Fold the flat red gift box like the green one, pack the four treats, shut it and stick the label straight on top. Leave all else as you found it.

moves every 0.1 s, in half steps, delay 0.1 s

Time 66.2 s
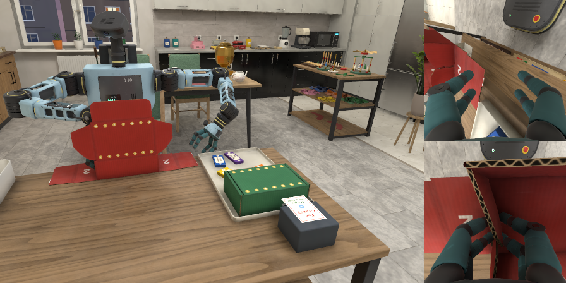C523 R394643502500600501597500526000t518498629i519513629m481507627r481493627e320584517 L493647550437572470561570538075t519546631i519455631m481454631r481545631e516579636

L513606510482510510500
L500600502489504509500
L475580492493500507500
L453562487497500508500
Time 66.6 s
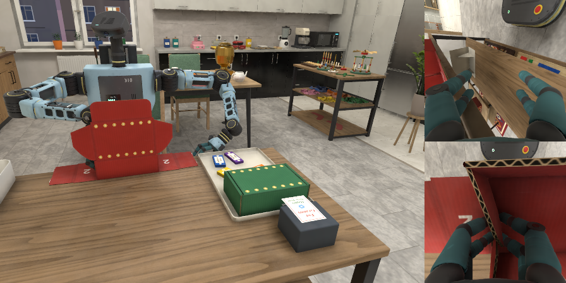C523 R394643502499600501597500526000t518497629i519513629m481507627r481493627e320584517 L494662551432565467558576529077t519546631i519453631m481453631r481547631e517581631

L436536481497500506500
L430508480497500506500
L446456484495500505500
L469408490495502507500
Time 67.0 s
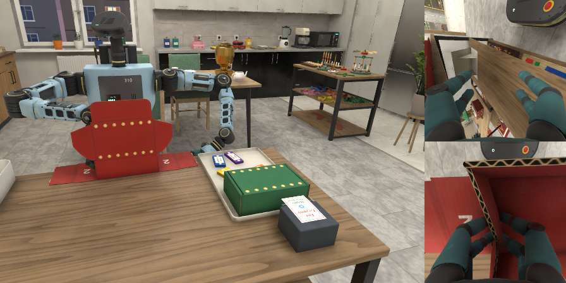C523 R394643502499600501597500526000t518497629i519513629m481507627r481493627e320584517 L482666547429561465555579527077t519546631i519453631m481453631r481547631e518584625

L483378492491506507500
L482370487487514508500
L474382480481524505500
L467396473477532503500
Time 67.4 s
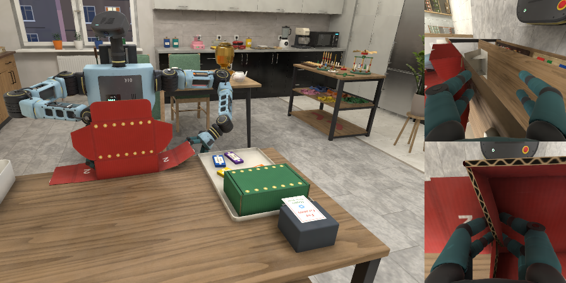C523 R394643502499600501597500526000t518497629i519513629m481507627r481493627e320584517 L478645545424556466553583517077t519546631i519453631m481454631r481547631e517580632

L463412464476538501500
L458422454475536503500
L457438429484524510500
Re498508500 L457450405494508517500m500497500e509508406
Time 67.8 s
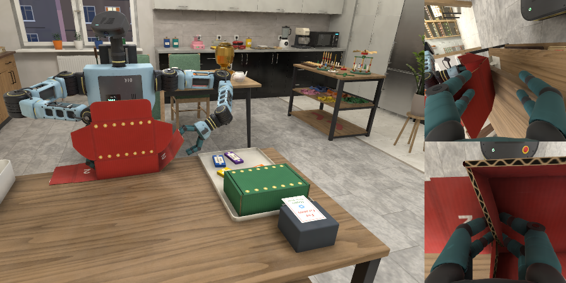C523 R394643502499600501597500526000t518497629i519513629m481507627r481493627e320584517 L472632539418552474554584497077t519546631i519453631m481455631r481547631e518581627

L450458392507496523500m500497501
L440460397517488525500
L424470423521486521500m500497500
L414480450522486515500m500498500
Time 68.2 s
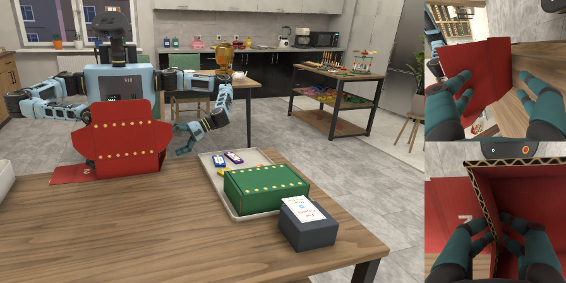C523 R394643502499600501597500526000t518498629i519513629m481507627r481493627e320584517 L461623520412541476541591503077t519546631i519453631m481453632r481547631e519582607

L418496468518490499500
L426510480515494480500
L444516484513498461500
L459514488513498451500
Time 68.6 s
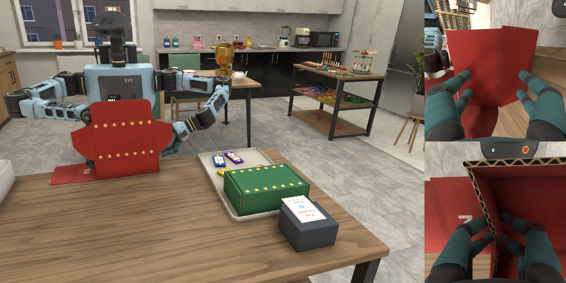C523 R394643502499600501597500526000t518497629i519513629m481507627r481493627e320584517 L449623515415547476545588514077t519547631i519453631m481452631r481547631e518582601

L469514490516500444500
L473514492517500440500m500501500
L475518492517500438500
L479518493517498440500
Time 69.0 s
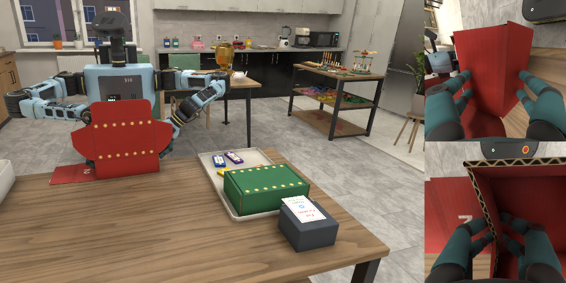C523 R394643502499600501597500526000t518498629i519513629m481507627r481493627e320584517 L443626514435574482571567521077t519547631i519453631m481452631r481547631e515576592

L487514494512498457500i500499501e467454445
Le480470471
Li500500501m500501500
hold
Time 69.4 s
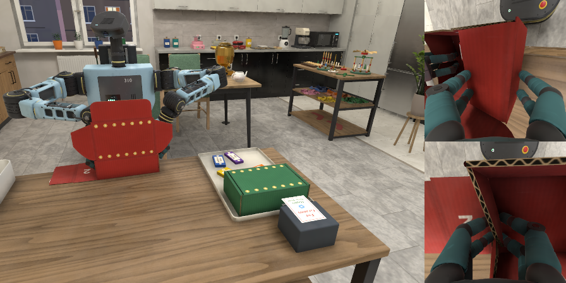C523 R394643502500600501597500526000t518498629i519513629m481507627r481493627e320584517 L442628513454588486584548525078t519547631i519452631m481452631r481547631e510568583

L500502500500500498500
hold
Li500501500m500502499
L500504500503500496500t500496498i500504500m500505498r500495496
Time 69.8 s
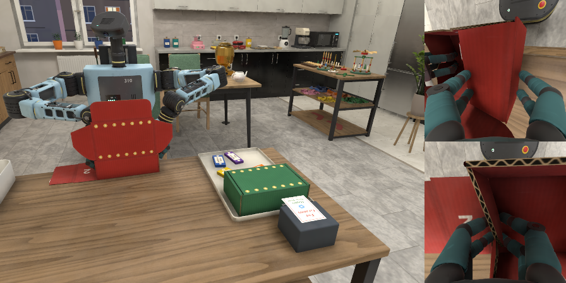C523 R394643502500600501597500526000t518498629i519513629m481507627r481493627e320584517 L442629513455588486585547525078t519547631i519452631m481452631r481547631e510567582

L498522500506500483500t500495495m500505497r500494495
L498542500508500469500t500494493i500504499m500507493r500493491
L498548500509500465500t500495491i500499500m500504496r500494491
L500542500508500469500t500495492i500498500m500500502r500494492
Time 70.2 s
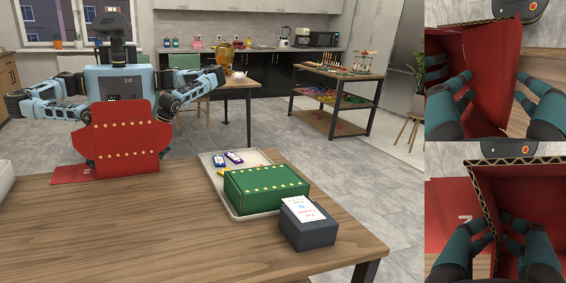C523 R394643502500600501597500526000t518498629i519513629m481507627r481493627e320584517 L442633513465593490589537526069t519540625i519455631m481458627r481540625e507566579

L502532500508500471500t500494493m500498504r500494493
L504528501508500473500t500493494r500493494
L506524501508500473500t500493494m500501501r500493494
L506524501508500473500t500494495r500494495
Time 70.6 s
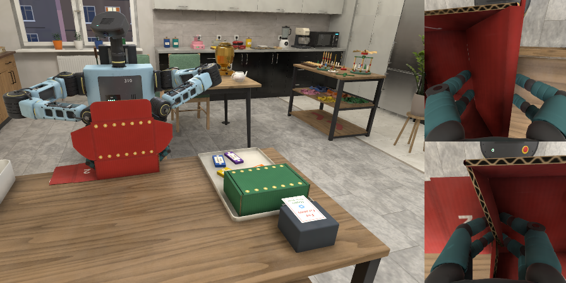C523 R394643502500600501597500526000t518498629i519513629m481507627r481493627e320584517 L442639513484599495595517528063t519531616i519452631m481455629r481531615e500563570

L508520503508500475500t500496496r500496496
L508516503507500479500t500497497r500497497
L508514503505500480500t500497499i500511500m500512499r500494498
L508510501504500484500t500490496i500533496m500533494r500484493
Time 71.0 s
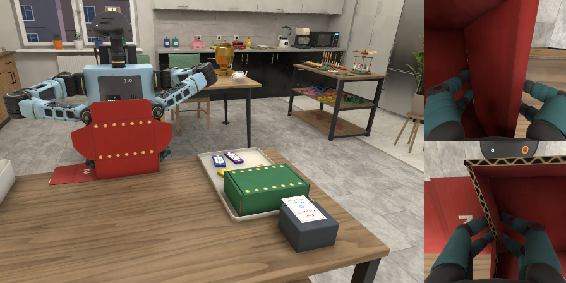C523 R394643502500600501597500526000t518498629i519513629m481507627r481493627e320584517 L444643514498600500596502528057t519527611i519454631m481456629r481527611e496562566

L506510503504500488500t500484491i500550486m500549484r500475485
L508510503503500492500t500483490i500552483m500548481r500475483
L506510503501500496500t500485488i500539482m500527484r500476477
L496502499498500502500t500483489i500515465m500509471r500477480
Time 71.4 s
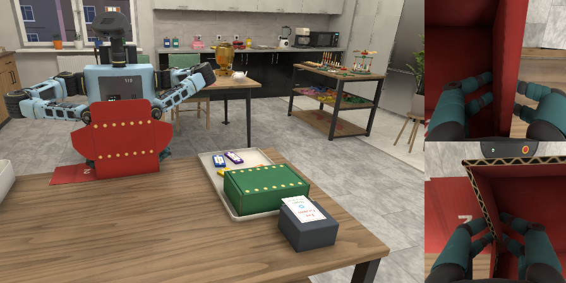C523 R394643502499600501597500526000t518497629i519513629m481507627r481492627e320584517 L446644514502600501596498529004t519515606i519494623m481494620r481514606e495562565

L496498499497500504500t500479488i500511462m500510472r500473481
L496498499497502506500t500481489i500511466m500511476r500476484
L492498501497502508500t500485491i500512476m500516477r500480488
L490498501497502508500t500488494i500515479r500483491e507498507
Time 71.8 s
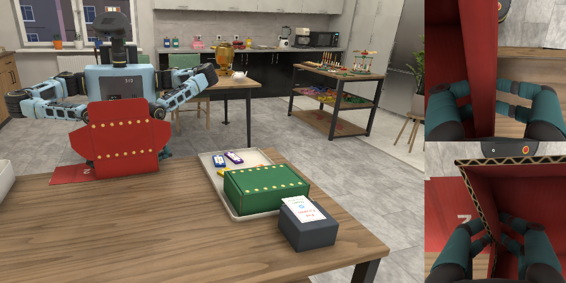C523 R394643502499600501597501526000t518496629i519512628m481507627r481492627e320584517 L448644515498600500596502529002t519505604i519487611m481486611r481505601e497563567

L490496501497500510500
L492496499497500510500
L492496499496500512500
L492496499496500512500
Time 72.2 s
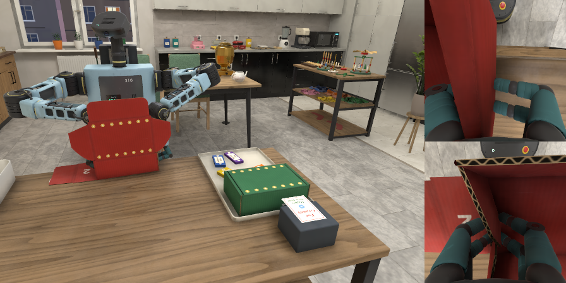C523 R394643502499600501597500526000t518497629i519512628m481507627r481492627e320584517 L448644515491600497596509528002t519503604i519485610m481485611r481503602e500563570

L494496499496500514500t500491494i500518479m500521476
L496496499496500514500
hold
hold
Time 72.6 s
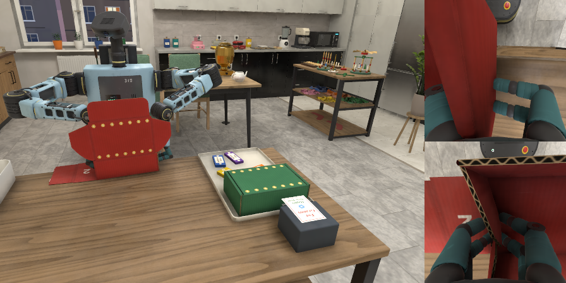C523 R394643502500600501597500526000t518497629i519513628m481507627r481492627e319584517 L448644515487599496595514528002t519503604i519485610m481485611r481503602e502564572

L496492499499500508500
hold
hold
L496494499
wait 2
L496500499499500508500
L498506500499500504500
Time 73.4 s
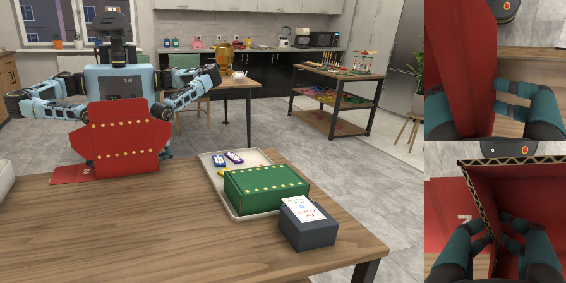C523 R394643502500600501597500526000t518497629i519513628m481507627r481492627e319584517 L448644515487599496595513528002t519503604i519485610m481485611r481503602e502564572

L498512498500500502500
L498514498500500502500
L498510498500500502500
hold
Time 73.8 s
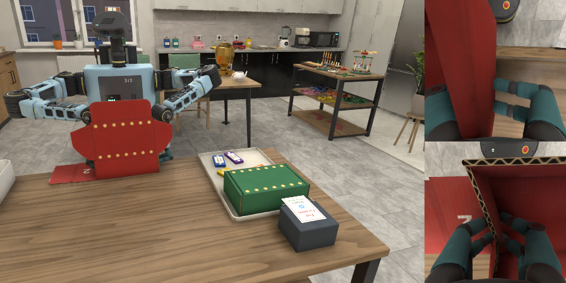C523 R394643502500600501597500526000t518497629i519513629m481507627r481492627e320584517 L448646515488599496595513528002t519503604i519484610m481485611r481503602e502565571

hold
L494506499503512494500t500493496i500515485m500518483r500489494
L490506499504524486500t500498499i500506496m500507495r500496498
L486506498504532482500t500501500i500499500m500499500r500501500
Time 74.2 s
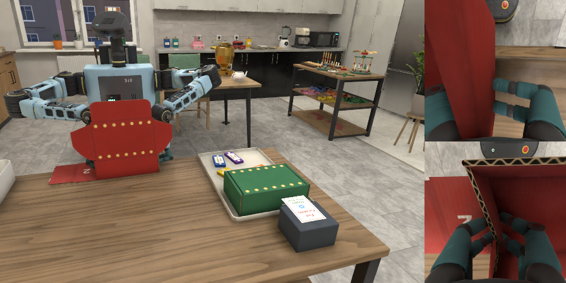C523 R394643502499600501597500526000t518497629i519513629m481507627r481492627e320584517 L448646515490599497596511525003t519502603i519484610m481485611r481503601e501565571

L484508498505534480500t500504500i500498499m500496500r500502500e464490467
L484514498504526486500t500506501i500496500m500493501r500503501e471494474
L486520498t500513504i500494499m500495500r500508505
Rt500503500i500495499 L488524498t500513504i500495499m500499499r500509507
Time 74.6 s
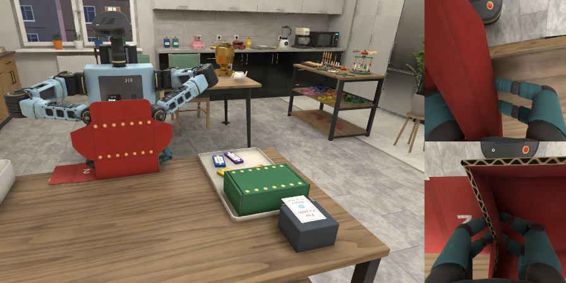C523 R394643502499600501597501526000t518497629i519513629m481507627r481492627e320584517 L447646515499600499600501509014t519509605i519479610m481480611r481512603e497564566

L490528501t500509503i500496498m500502498r500509507
Ri500496499 L492532501t500503502r500508506
L494534501i500500499r500502502
R499502496500500500500 L499502496500500500500t500502501i500499499m500499499r500501500
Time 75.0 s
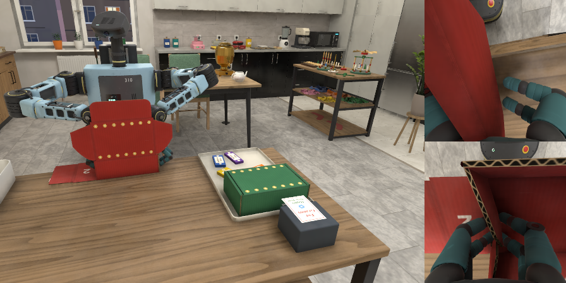C523 R394643502499600500597500526000t517497629i519513629m481507627r481492627e320584517 L447647514497600497600504509026t519518608i519475609m481481610r481520610e497564567

hold
Li500499500
hold
hold
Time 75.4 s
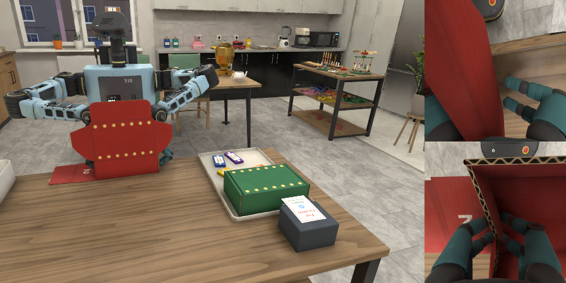C523 R394643501499600501597501526000t518498630i519513629m481507627r481492627e320584517 L447646513496600496599505509028t519520609i519476609m481480609r481520609e498565568

L495500503505490495500
Ri500496499 L494494503507480493500
L494490503509472491500
L494488503509472493500
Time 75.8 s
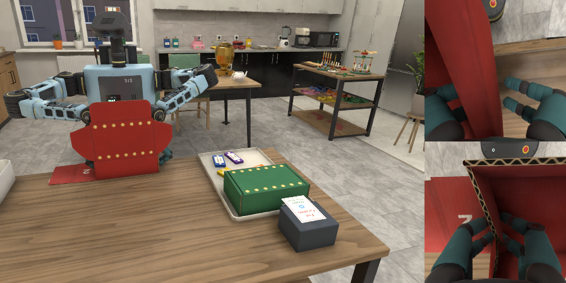C523 R394643501499600501597500526000t518498630i519514630m481507627r481492627e320584517 L446646514499600499598501519028t519520609i519475609m481480609r481520609e496563566

L495490503507480495500i500501500
Li500503500m500501500
Li500505500
hold
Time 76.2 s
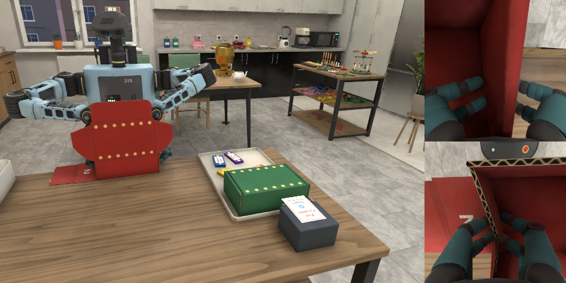C523 R394643501499600501597500526000t517498630i519514630m481507627r481492627e320584517 L446644514501600502596498527026t519520609i519478609m481479609r481520609e495563565

hold
hold
Lt500495500i500499500r500495499
Lr500495500
Lt500499500r500497500
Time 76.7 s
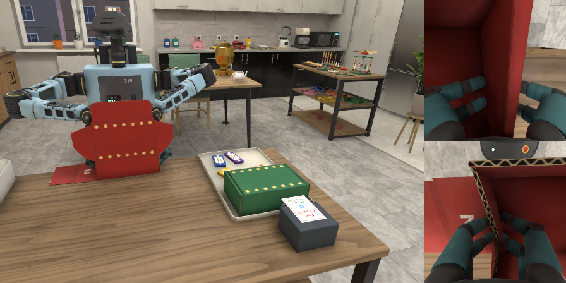C523 R394643501500600501597500526000t517498630i519514630m481507627r481492627e320584517 L446644514501600502596498527022t519518609i519479609m481480609r481519609e495563565

Lt500496496i500510494m500511493r500492494
Lt500490492i500519487m500519486r500484487
Lt500486488i500523481m500523480r500479480
Lt500489491i500516488m500515488r500483485
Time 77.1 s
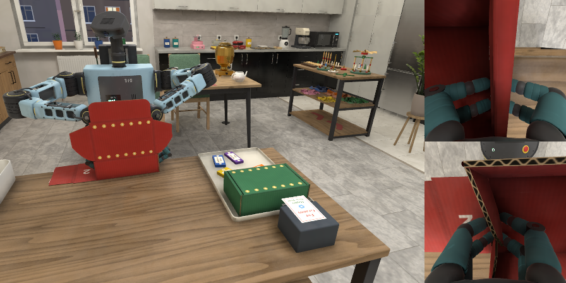C523 R394643501499600501597501526000t517498630i519513630m481507627r481492627e320583517 L446644514501600502596498527006t519512606i519490603m481490603r481511605e495563565

Lt500489492i500513494m500513494r500483488
Li500512494m500512494
hold
Lt500489491i500512491r500483485
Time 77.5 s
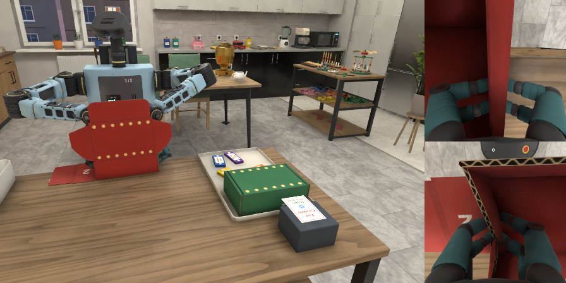C523 R394643501499600501597500526000t517498630i519513630m481507627r481492627e319583517 L446644514501600502596498527003t519511606i519492604m481492604r481511606e495563565

hold
L498500502
L498506502
L498514502
L498518502502500498500e491504491
L498522502e488504488
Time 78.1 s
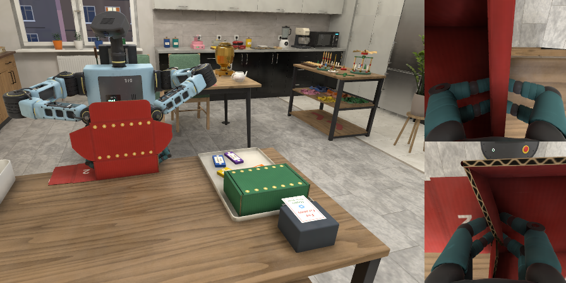C523 R394643501499600501597501526000t517498630i519514630m481507627r481492627e320583517 L446645514501600502596499528002t519510606i519492603m481492604r481510606e495563565

L498528502504502499500
L500532502504502499500i500513490m500513489
L500532502
L500532502
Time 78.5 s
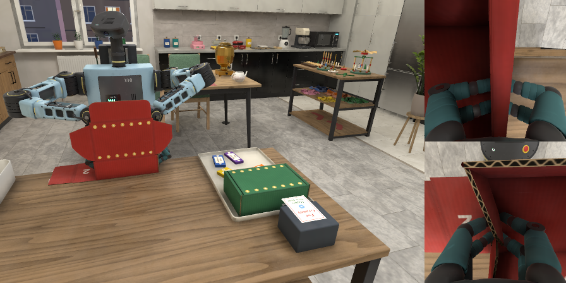C523 R394643501499600500597500526000t517498630i519514630m481507627r481492627e320584517 L446646514502600503596498527002t519510605i519492602m481492602r481510605e494563564

hold
hold
R500502498 L500502498500500500500
hold
hold
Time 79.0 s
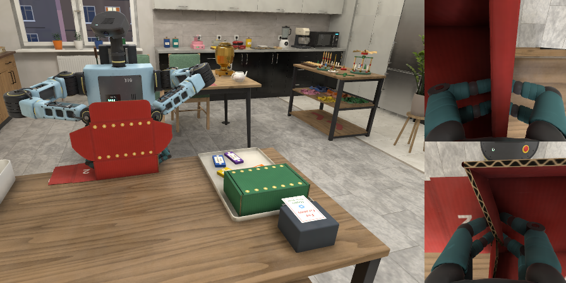C523 R394643501499600500597500526000t517498630i519514630m481507627r481492627e320584517 L446646514502600503596497527002t519510605i519492602m481492602r481510605e494563564

L500504500
hold
L500506500500500502500t500492494i500510494m500511493r500486489
L500508502497500504500t500494496i500508496m500508495r500489492
L500512502t500495497i500506498m500506497r500490494
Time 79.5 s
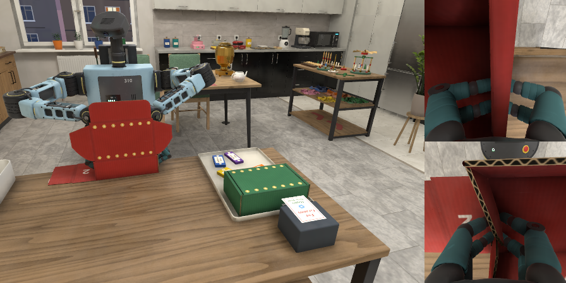C523 R394643501499600501597500526000t518498630i519514630m481507627r481492627e320584517 L446646514502600502596498527002t519510605i519492603m481492603r481510605e494563565

L500516502498500502500t500496498i500505499m500505498r500492495
L500520502t500497499i500504500m500504499r500493496
L500524502i500503500m500503499r500494497
L502526502t500497499i500502501m500503500
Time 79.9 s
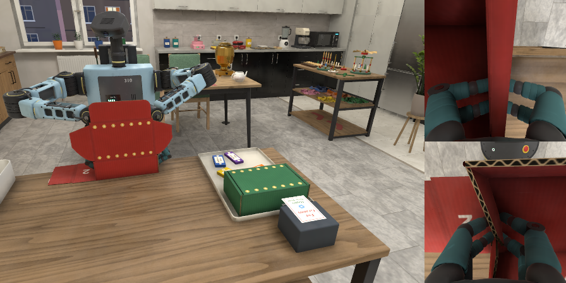C523 R393643501499600500597500526000t517498630i519514630m481507627r481492627e320584517 L446646514500600500596499527003t519511606i519491603m481491604r481511605e495563565

L502530502r500494498
L502532502t500498500i500502501m500502501
L500532502r500495499
L500534502
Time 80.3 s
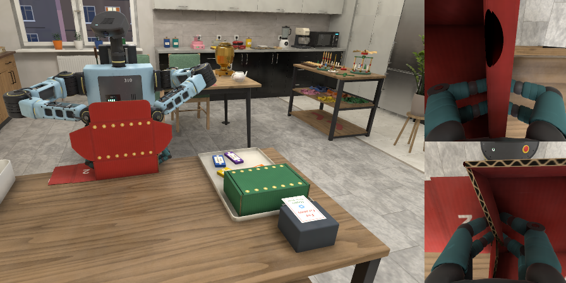C523 R393643501499600500597500526000t517498630i519514630m481507627r481492627e320584517 L446646514500600500596500527004t519511605i519491604m481491604r481511604e495563565

Li500502500r500496499
hold
L500532502502500500500
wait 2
Lt500499500i500500501m500501500r500497500
Lt500500501i500499502m500500501r500498501
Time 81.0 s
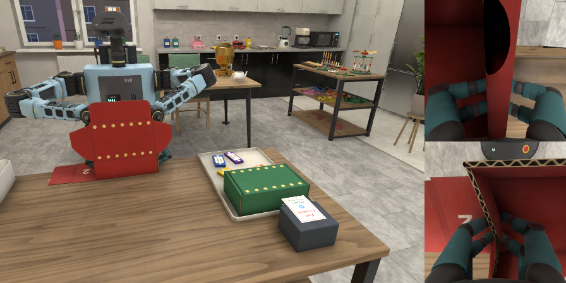C523 R393643501499600500597500526000t517498630i519514630m481507627r481492627e320584517 L446646514500600500596500528005t519511606i519490605m481490605r481511605e495564565

L502534502m500499502r500499502
Lt500500501i500499502
Li500499501r500499501
Lt500500501i500499501m500499501
hold
Lr500499500
Li500499500
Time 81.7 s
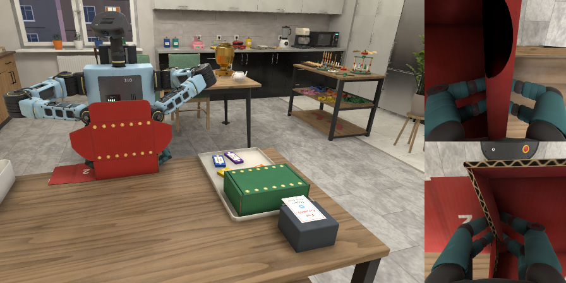C523 R393643501499600500597500526000t517498630i519514630m481507627r481492627e320584517 L446647514500600499596500527008t519512608i519488607m481489607r481512607e495564565

L500532502t500499499i500501499m500502499r500497499
L500522502t500494495i500508494m500509494r500491494
L502514502t500489491i500515487m500516487r500484487
L500512502t500488489i500516485m500517484r500482483
Lt500489490i500515486m500515485r500483484
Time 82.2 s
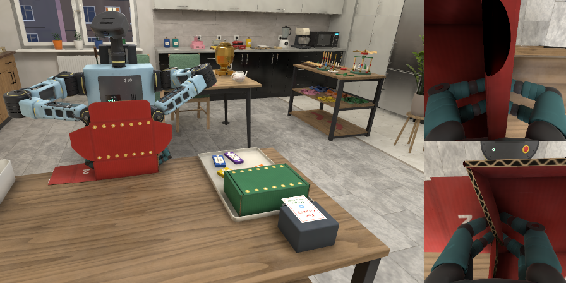C523 R393643501499600501597500526000t518498630i519514630m481507627r481492627e320584517 L446646514500600500596500528004t519511607i519491605m481491606r481511606e495564565

L500512502i500514487
hold
L500518502
L500524502
L500528502
L500530502
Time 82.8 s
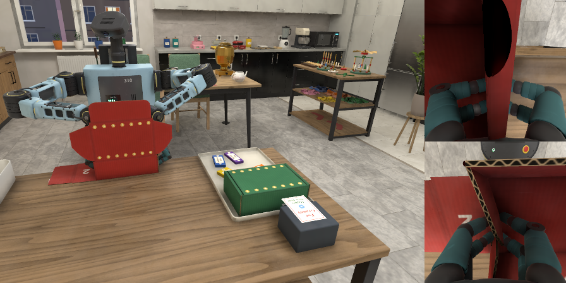C523 R393643501499600500597500526000t517498630i519514630m481507627r481492627e320584517 L446647514500600500596500528003t519510606i519491605m481491606r481510606e496564565

hold
L502532502
hold
Ri500496499
Rt500502500
hold
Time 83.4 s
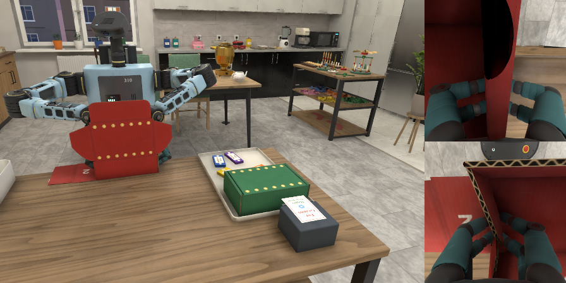C523 R393643501499600500597500526000t517498630i519514630m481507627r481492627e320584517 L446647514500600499596500528003t519510606i519491605m481491606r481510606e496564565

hold
L500518502t500491492i500513488m500514487r500484486e495500495
Rm500494497r500506497 L500506502t500493494i500509492m500510491r500488490e494492497
R502500498 L500502502t500495496i500507494m500508493r500490492e496496497
Lt500496497i500505496m500506495r500492494e498500498
R500498500i500496499 Li500505497m500505496r500493495
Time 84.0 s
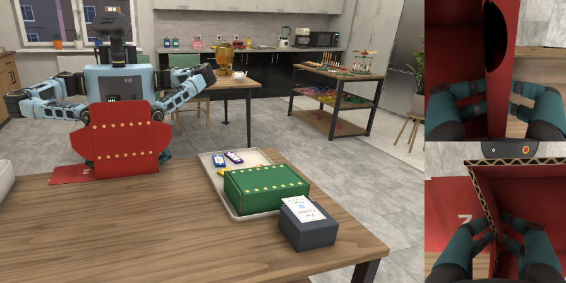C523 R393643501499600501597501526000t518498631i519514630m481507627r481492628e320584517 L446646514500600500596500528003t519511607i519491605m481491606r481510606e495563565

R500496502 L500504502t500497497i500504497m500504496r500494495
Lt500497498i500504497r500494496
Lt500498498i500503497m500504497r500495496
hold
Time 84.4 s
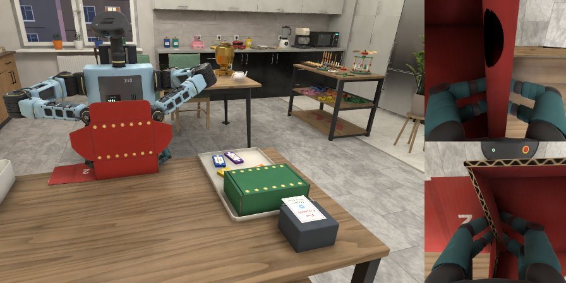C523 R394642501499600501597501526000t517498631i519514630m481507627r481492628e320583517 L446646514500600500596500528005t519511607i519490606m481490606r481511607e495563565

Lm500503497
Li500503498r500495497
Lt500498499i500502499m500502498r500497498
L500504502t500499499i500501499m500501499r500499499
L500502502t500501500i500499500m500499500r500501500
L500500502t500503500i500497500m500497500r500503500
Lt500503500
L500500502
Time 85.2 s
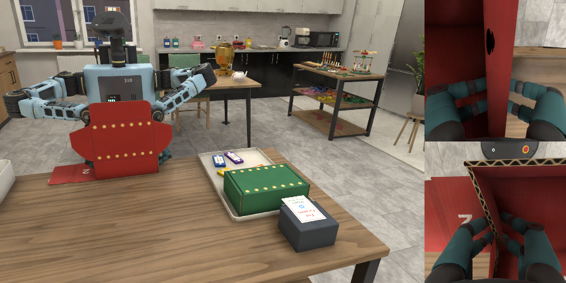C523 R394642501499600501597500526000t517498631i519514630m481507627r481492628e319583517 L446646514500600500596500528009t519513607i519488607m481488607r481513607e495563565

hold
hold
Lt500497502i500498502m500498502r500497502
hold
Rt500502500 Lt500496501i500498502
